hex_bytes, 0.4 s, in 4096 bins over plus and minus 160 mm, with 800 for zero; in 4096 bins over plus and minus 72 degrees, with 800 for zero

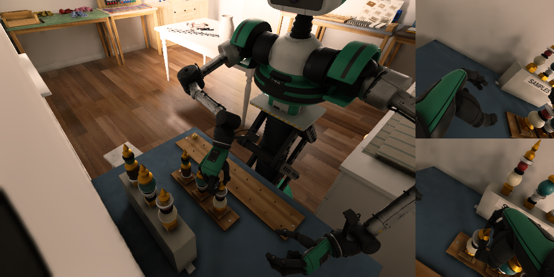R 42 566 404, 18 96 -20, -67 -3 -74, 10, tips 19 29 107, 19 64 108, 6 45 63, -10 43 56, -22 42 51. L 194 612 253, -82 34 46, 49 -1 87, 63, tips 15 -8 125, 24 -86 126, 6 -85 126, -10 -40 66, -21 -39 59. Base. Camera 702, 0 66 76, 100 -1 0

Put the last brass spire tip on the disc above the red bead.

7F57FF821800800800FFF80080080080080080080080080080080080080080080080080080080080080057F800800800800800800800800800800800800800800800800800800
